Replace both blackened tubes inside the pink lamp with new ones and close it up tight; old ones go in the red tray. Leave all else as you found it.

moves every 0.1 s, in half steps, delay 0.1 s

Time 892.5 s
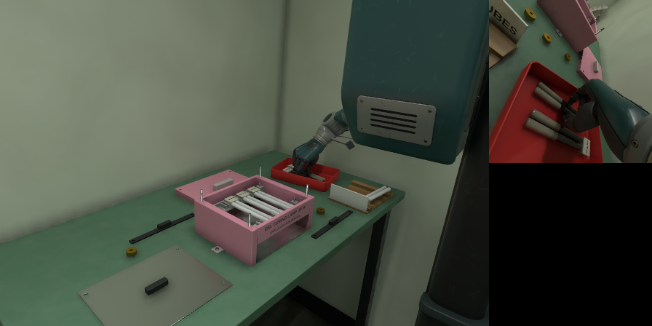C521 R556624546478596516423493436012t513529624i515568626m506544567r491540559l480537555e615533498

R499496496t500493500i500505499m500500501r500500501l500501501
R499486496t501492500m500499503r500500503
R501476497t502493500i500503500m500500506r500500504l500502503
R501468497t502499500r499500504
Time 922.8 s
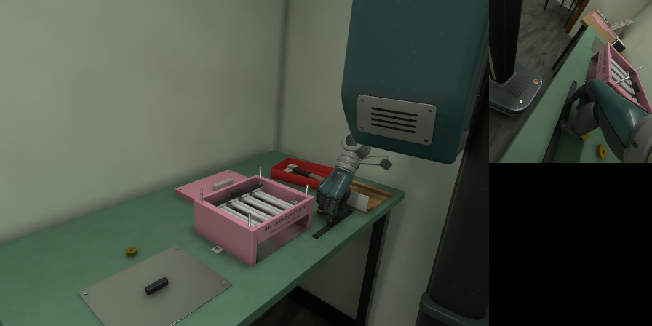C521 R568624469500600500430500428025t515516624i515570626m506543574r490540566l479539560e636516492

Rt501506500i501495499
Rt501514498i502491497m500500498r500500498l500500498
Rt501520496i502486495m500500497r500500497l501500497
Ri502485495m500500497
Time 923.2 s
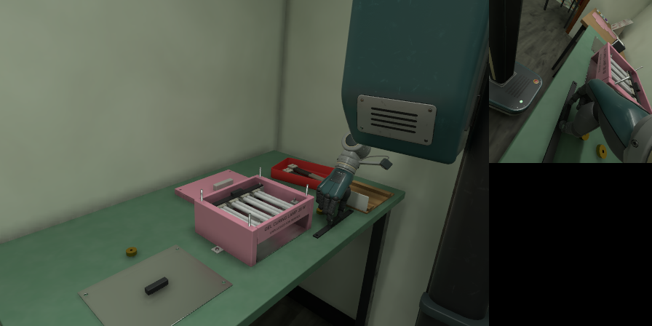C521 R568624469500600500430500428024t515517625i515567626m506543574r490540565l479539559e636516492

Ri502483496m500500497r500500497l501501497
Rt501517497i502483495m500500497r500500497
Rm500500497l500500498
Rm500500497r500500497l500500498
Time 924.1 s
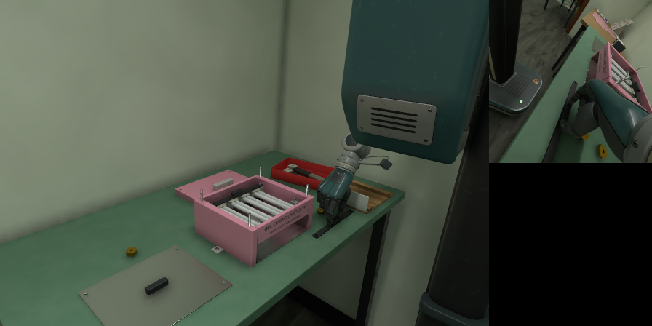C521 R568624469500600500430500428022t515518624i515568625m507543565r491541558l480538554e636516492

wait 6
R499490496
R498476497
R498454497
R494432494
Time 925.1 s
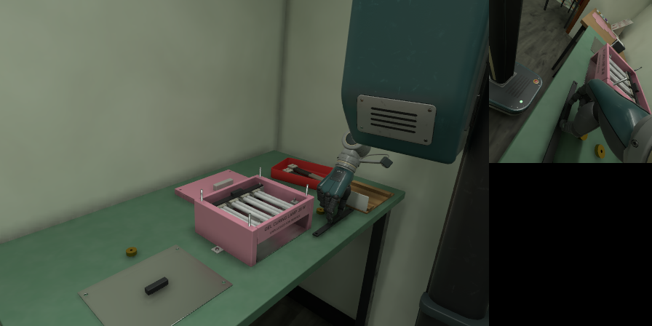C521 R568622469500600500430500428022t515518624i515568625m507543565r491541558l480538554e637514492

R486410490
R477398487
R463400481
R449406474
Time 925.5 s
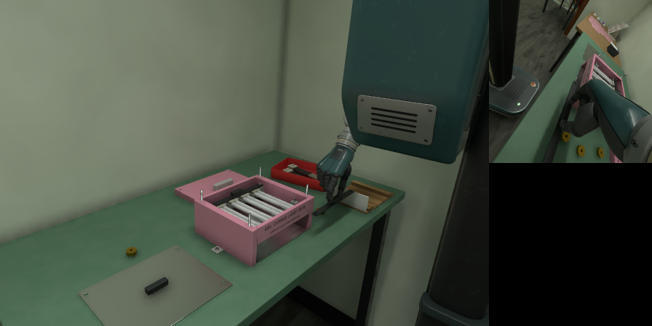C521 R564601468500600501430500428022t515518624i515568625m507543565r491541558l480538554e644505488

R434418467
R422434463498500501500
R412452458
R405470456
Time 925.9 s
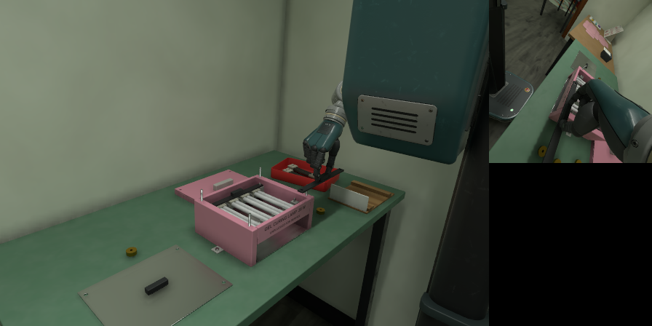C521 R552586462500600500430500428022t515518624i515568625m507543565r491541558l480538554e640507491

R401490453e403552546
R403510452e391552539
R416532458500500500500e400550527
R433548465
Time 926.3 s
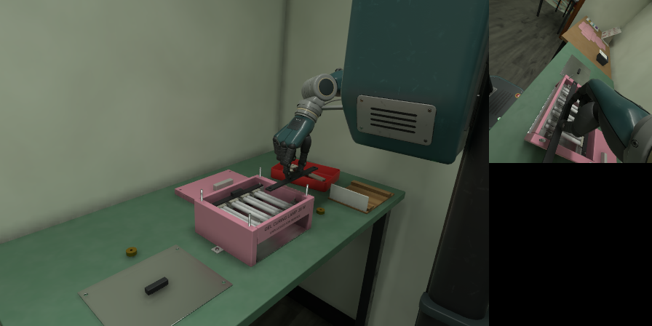C521 R528584451500600500430500428022t515518624i515568625m507543565r491541558l480538554e614521502

R464554479
R488548489
R499528496
R501510497
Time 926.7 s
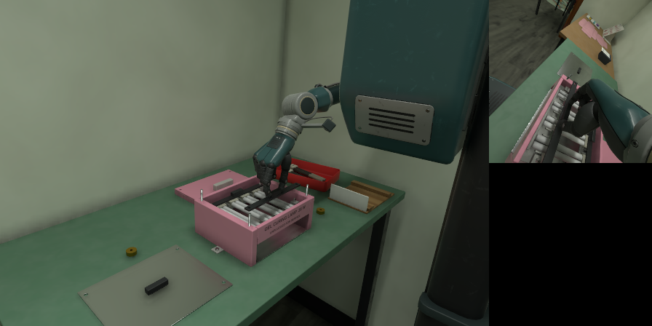C521 R521595448500600500430500428022t515518624i515568625m507543565r491541558l480538554e607528502

hold
hold
hold
R498502497499502498500
R497508495
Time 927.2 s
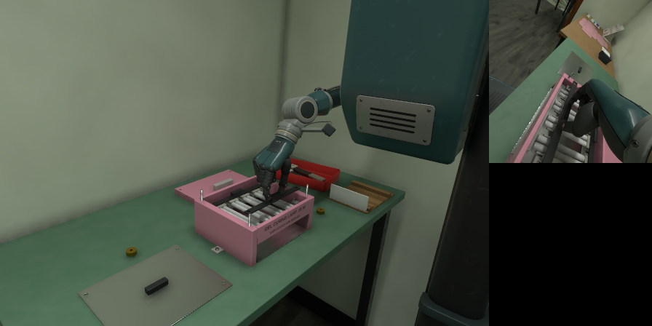C521 R521595448500600500430500428022t515518624i515568625m507543565r491541558l480538554e606528502

R497510495501502497500
R497510495501500497500
R498510497499500498500
R499510498
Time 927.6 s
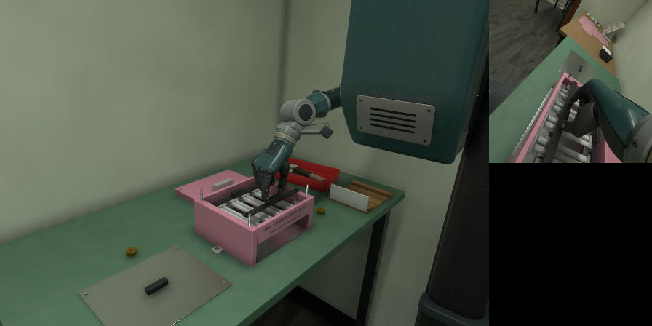C521 R520597448502600499429501429022t515518624i515568625m507543565r491541558l480538554e605529502

R501510497
R501510497
R501512497
R501512497
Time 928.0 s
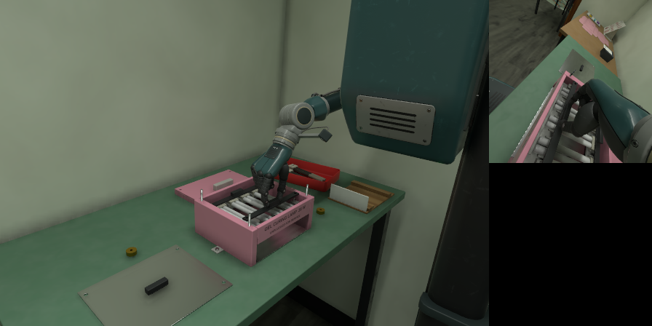C521 R520600448502600499429500429022t515518624i515568625m507543565r491541558l480538554e605531501

R499510496
R499510496
R501510497
R501510497
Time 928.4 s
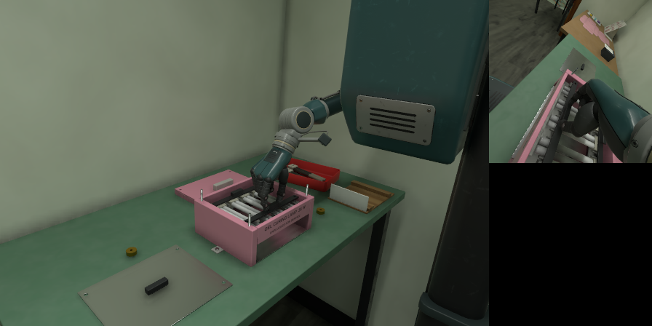C521 R520603448502600499429500429022t515518624i515568625m507543565r491541558l480538554e604532501

R501510497
R501510497
R501506497
hold
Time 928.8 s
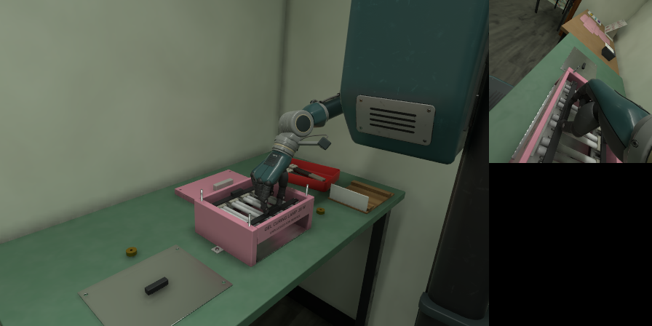C521 R520605448502600499429500429022t515518624i515567625m507543565r491541558l480538554e604533501

hold
Rt500509499i501492498l499500500
R501500497t500501500i500499500l500500501
R501498497t500499500i500501500l501500500
Rt500498500i500501500l501500500
R501496497t500498500i500502500
R499494496t500498500i500502500
R499486496t500493500i500511500m500500503r500500502l500500501
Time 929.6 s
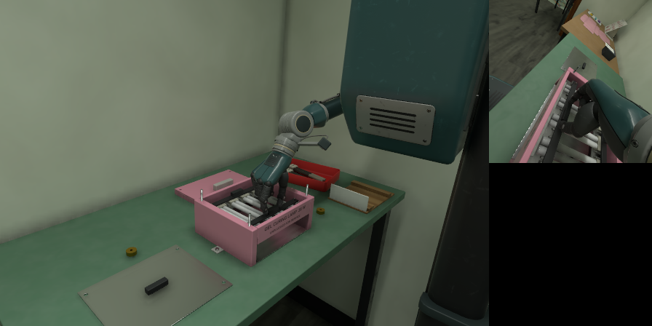C521 R520604448502600499429500429026t515515624i514570625m507543565r491541558l479538554e604532501

R499478498t500489500i500515500m500500506r500498503l500500502
R499472498t500493500m500500506r500499506l500501504
R499470496t501498500m500500505
R501470497i501502500l500501503
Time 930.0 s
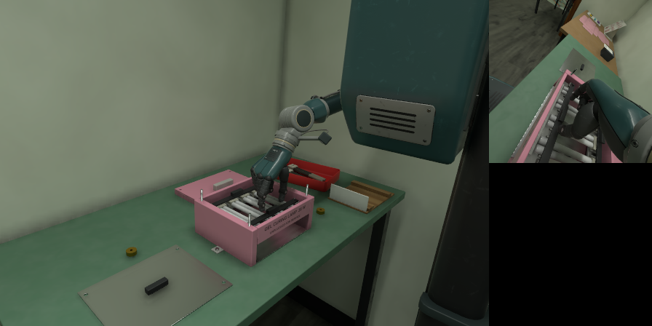C521 R520600448502600499429500429042t514507625i514584626m507543571r491539562l479538556e605531501

R498472497m500500502r499500502
R488472486r499500502
R472476476
R448484458
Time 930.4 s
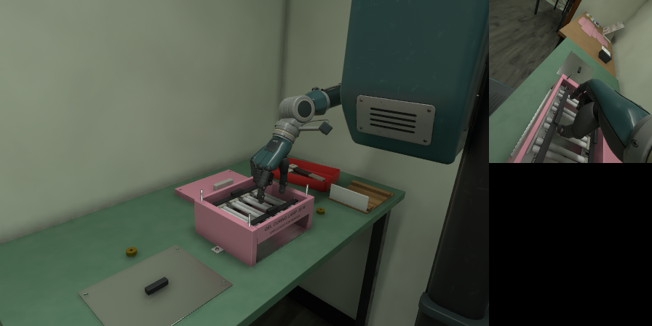C521 R518593446502600499429500429042t516507624i515586626m507543574r490540566l479539559e602530502

R430494443e411526497
R423504436e400528490
R422510434e400534480
R422514434501498502500
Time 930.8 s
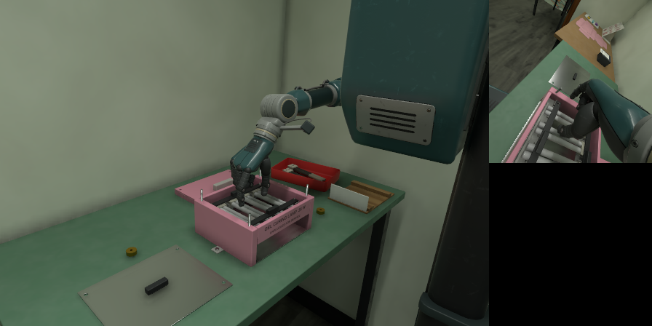C521 R503593435502600499429501429042t516507625i515586626m507543574r490540566l479539559e581536500

R425516435
R423520436501500502500
R423524436
R424526438501500502500
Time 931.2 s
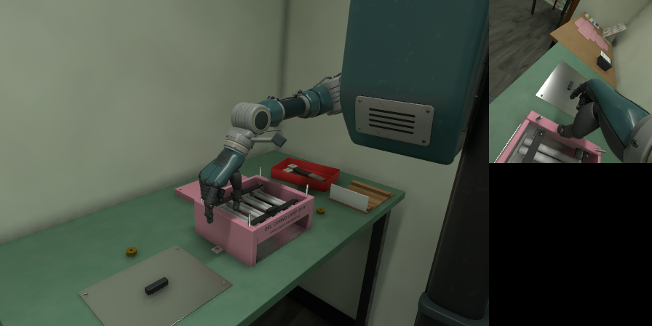C521 R486597421502600499430501429042t516507625i515586626m507543574r490540566l479539559e561544491

R425528439
R427532438
R428536440502500503500e431516438
R429542442e436514434
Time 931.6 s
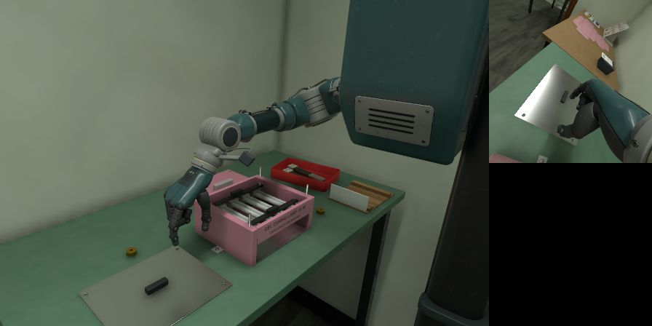C521 R469604408502600499430501429042t516507625i515586626m507543574r490540566l479539559e544548478

R435548447
R454550461
R474544476
R489526491
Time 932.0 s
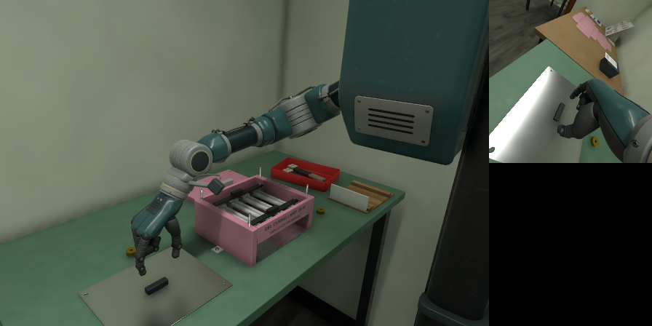C521 R457614399501600500430501429042t516507625i515586626m507543574r490540566l479539559e536552465

R499508498
hold
hold
hold
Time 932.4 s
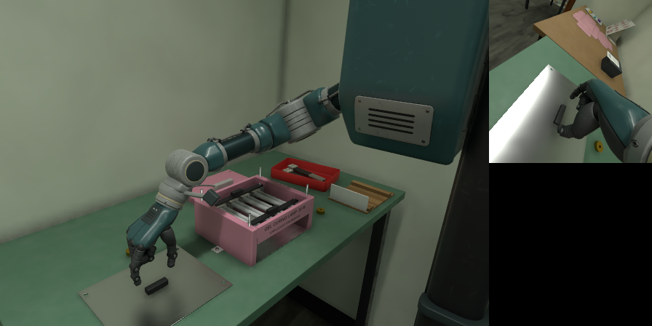C521 R456616398501600500430501429042t516507625i515586626m507543574r490540566l479539559e536553465

hold
R502500499
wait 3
R504518499
R504536499499498503500
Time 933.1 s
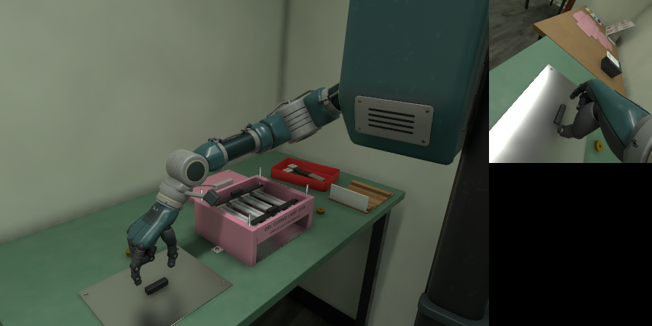C521 R456617398501600500430500429042t516507625i515586626m507543574r490540566l479539559e536553465

R503540501
R500532500
R501518497
hold
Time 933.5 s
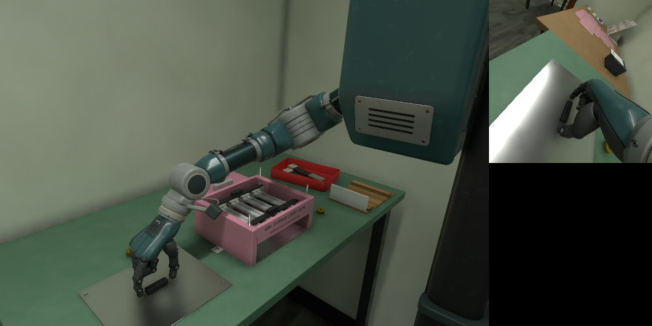C521 R457624399500600499430499428042t516507625i515586626m507543574r490540566l479539559e537556462

R502500499
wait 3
Rt500504500i500496500
hold
Ri500496500
Rt500504500i500495500
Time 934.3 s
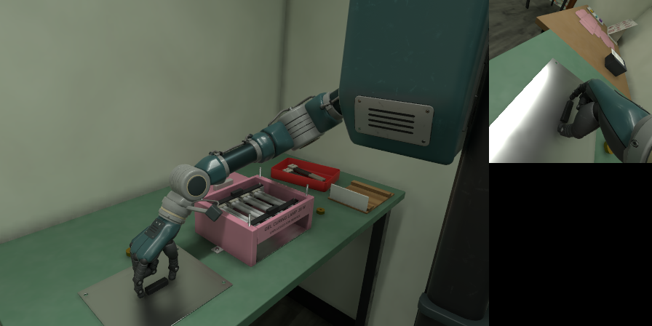C521 R457625399500600500430499428037t516511625i515582626m507543574r490540566l479539559e537556462

hold
Rt500503500i500495500
Rt500503500i500495500
Rt500504500i500495500
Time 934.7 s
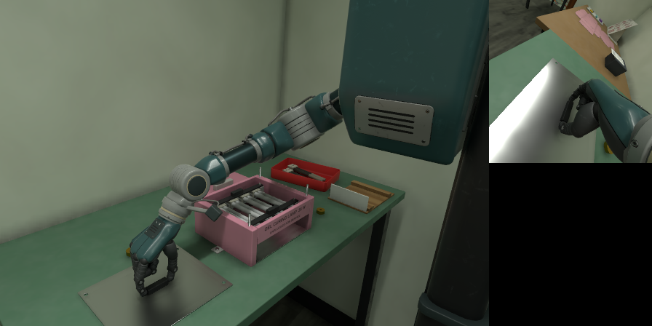C521 R457625399500600500430499428031t515514625i515577626m507543574r490540566l479539559e537556462

Rt500501500i500499500
Rt500509499i501490498m500500499r500501498l500500499
Rt501519497i502481496m500500497r500500497l500500497
Rt502525495i503476494l501500497
Rm500500497r500500497
Rt501526494i502475493m500500497r500500497l501501497
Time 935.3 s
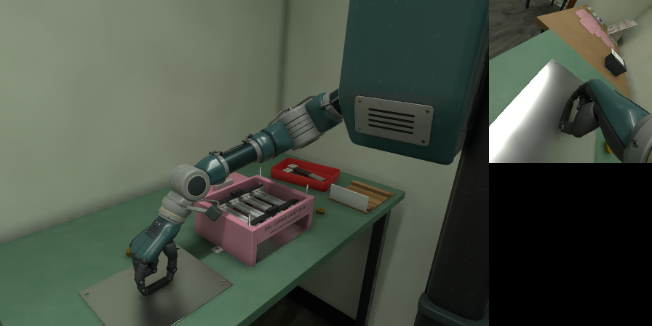C521 R457625399500600500430499428028t516516624i516575625m507543571r490540563l479539557e537556462

Rm500500497
Rm500500497r500500497l500500498
Rm500500497r500501497l500500498
Rl501498500
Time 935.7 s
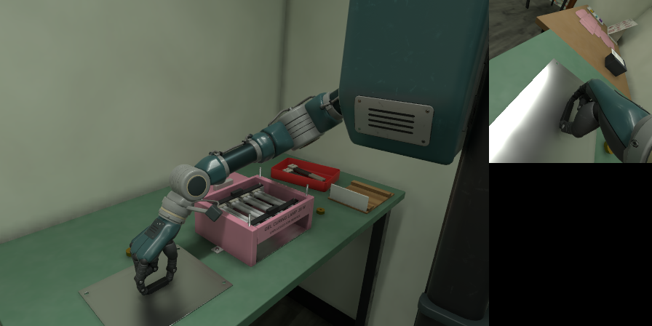C521 R457625399500600500430499428028t515516624i514575625m507543567r490540560l479540554e537556462

hold
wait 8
R502490499
R502476499
R502454499
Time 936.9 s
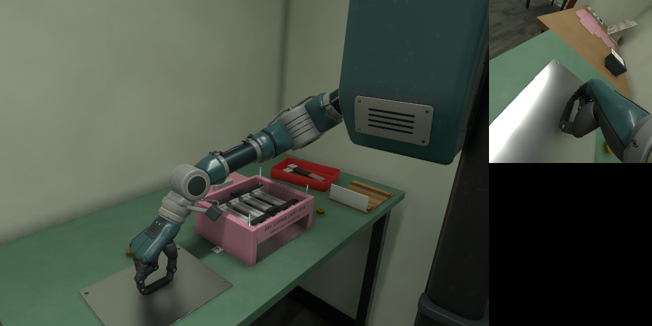C521 R457624399500600500430500428028t515516624i514575625m507543566r490540559l479538554e537556463

R503432501e493470526
R507412507e493460536
R514400514
R522398522
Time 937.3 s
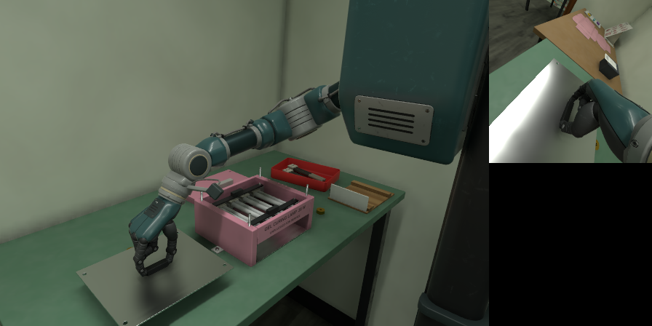C521 R458608400499600500430499428028t515516624i514575625m507543566r490540559l479538554e537548471

R530402530
R540410541
R546420551
R554434558
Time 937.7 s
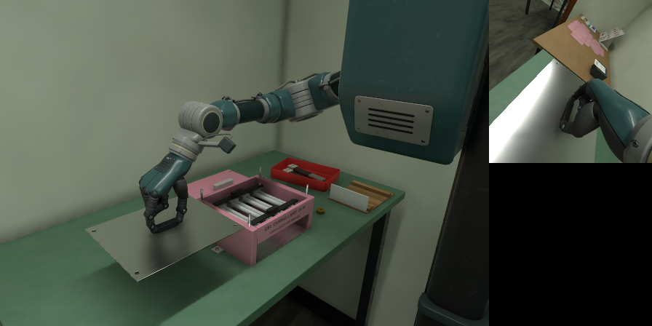C521 R464589406499600500430499428028t515516624i514575625m507543566r490540559l479538554e541542480

R561446565e560464561
R565458572501500497500e571466558
R569470574e582472553
R569482574
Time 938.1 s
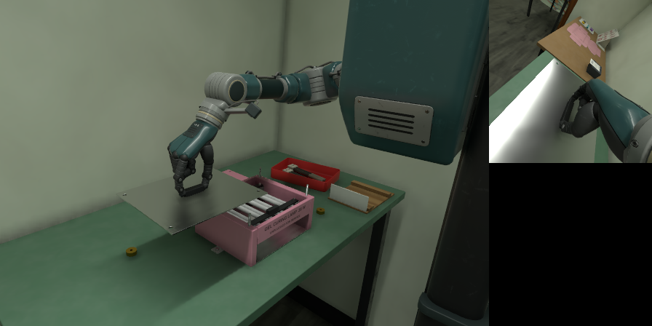C521 R476577421499600500430499428028t515516624i514575625m507543566r490540559l479538554e554534493

R570492576
R569504577
R569510577
R569520574
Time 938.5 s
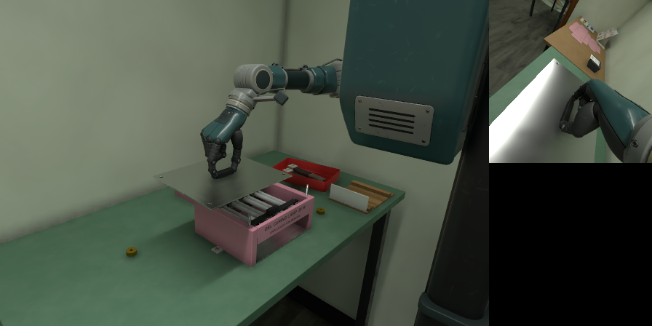C521 R494575440499600500430499428028t515516624i514575625m507543566r490540559l479538554e581530502

R568528572
R558536565
R547542552e568492497
R529544529e539496498
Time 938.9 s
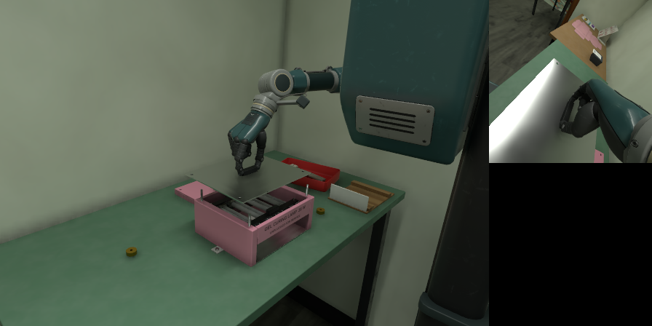C521 R508582456500600500431500428028t515516624i514575625m507543566r490540559l479538554e600528503

R511538509
R502522499
R501506497
hold
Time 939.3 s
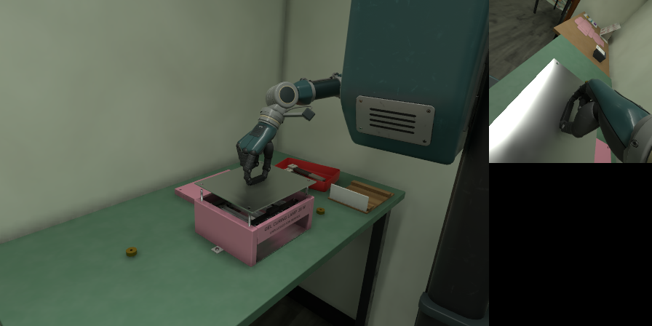C521 R510589459500600500431500428028t515516624i514575625m507543566r490540559l479538554e601529502

R501498497
hold
R498502497501498502500
R498506494
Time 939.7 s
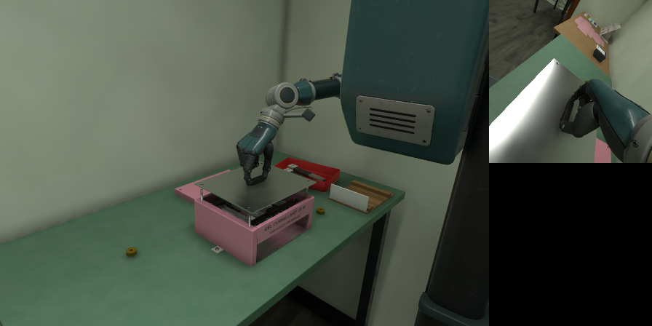C521 R510589459500600500431500428028t515516624i514575625m507543566r490540559l479538554e601529502

R498510494500498500500
R499510496
R501510497
R502508496
